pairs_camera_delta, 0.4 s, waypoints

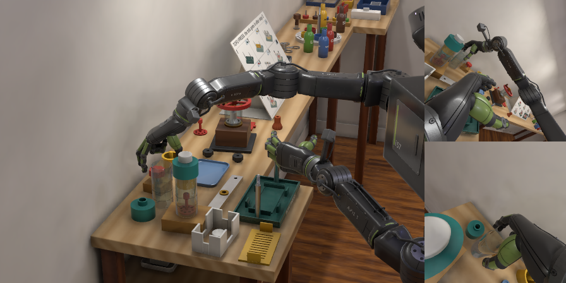R -133 66 1868, 0 93 37, -100 0 -1, 76, tips 15 1 124, 24 92 126, 6 92 125, -10 41 66, -22 39 60. L 207 -10 1797, 16 -41 90, 99 6 -15, 85, tips 15 3 124, 21 -97 126, 4 -97 125, -12 -97 122, -28 -98 106. Base. Camera 978, -1 -90 -43

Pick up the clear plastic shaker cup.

R: position x=+0 y=+0 z=+0 grip=-13 thumb thumb_x=+0 thumb_y=+8 thumb_z=+0 index index_x=+0 index_y=-6 index_z=+0 middle middle_x=+0 middle_y=-7 middle_z=+0 ring ring_x=+0 ring_y=+0 ring_z=-1 little little_x=+0 little_y=+0 little_z=+0 | L: position x=+0 y=+0 z=+0 grip=-1 thumb thumb_x=+0 thumb_y=+0 thumb_z=+0 index index_x=+0 index_y=+1 index_z=+0 middle middle_x=+0 middle_y=+0 middle_z=+0 ring ring_x=+0 ring_y=+0 ring_z=+0 | base forward=+0 left=+0 turn_left=+0.0
